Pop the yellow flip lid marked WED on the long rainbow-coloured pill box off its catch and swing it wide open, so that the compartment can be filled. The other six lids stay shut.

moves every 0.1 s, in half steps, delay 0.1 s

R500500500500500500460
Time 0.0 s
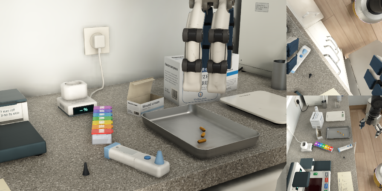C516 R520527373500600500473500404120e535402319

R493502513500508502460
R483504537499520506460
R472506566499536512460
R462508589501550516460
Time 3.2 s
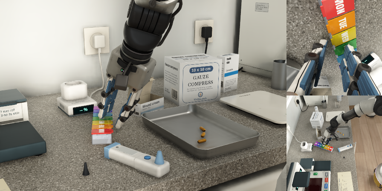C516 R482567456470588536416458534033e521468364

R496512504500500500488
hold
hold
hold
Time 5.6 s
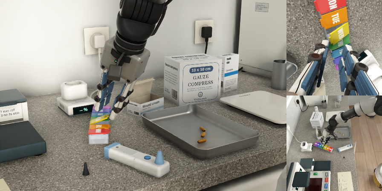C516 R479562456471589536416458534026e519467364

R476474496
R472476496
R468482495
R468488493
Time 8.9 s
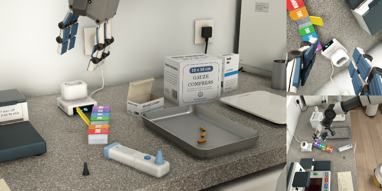C516 R466532451471589536416458534066e514448356

done
